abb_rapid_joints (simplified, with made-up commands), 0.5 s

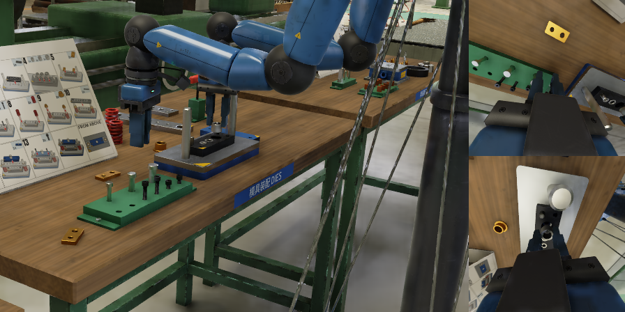R joints -21 4 99 0 -103 102, 435 -83 95, 0 -1 -100, -99 -14 0, 25. L joints -5 12 90 0 -102 7, 509 182 102, 0 0 -100, 4 -100 0, 19. Torso joints 801. Base. Camera -127 1456 529, 30 -90 -30, -94 -33 7
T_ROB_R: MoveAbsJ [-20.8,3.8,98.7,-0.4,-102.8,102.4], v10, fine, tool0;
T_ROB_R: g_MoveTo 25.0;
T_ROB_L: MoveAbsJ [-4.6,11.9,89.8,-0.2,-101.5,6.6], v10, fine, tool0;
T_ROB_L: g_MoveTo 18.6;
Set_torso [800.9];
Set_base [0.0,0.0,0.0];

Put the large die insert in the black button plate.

T_ROB_R: MoveAbsJ [-20.7,3.6,97.6,-0.4,-101.2,102.3], v20, fine, tool0;
T_ROB_R: g_MoveTo 0.8;
